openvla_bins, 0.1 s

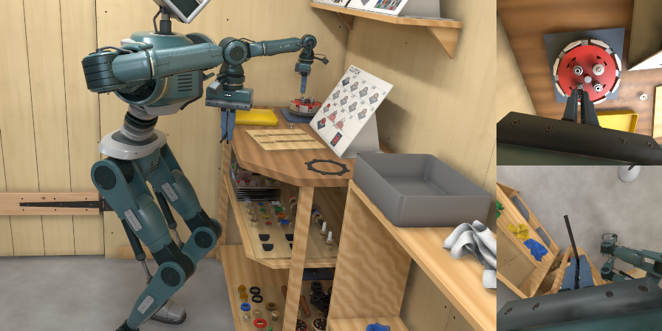R -53 -78 1228, -8 93 35, -98 -13 13, 4. L 245 -341 2170, -8 93 35, -19 33 -93, 8. Base. Camera 1388, 7 -93 -35

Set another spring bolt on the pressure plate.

128 128 128 128 128 128 1 128 128 128 128 128 128 0 128 128 128
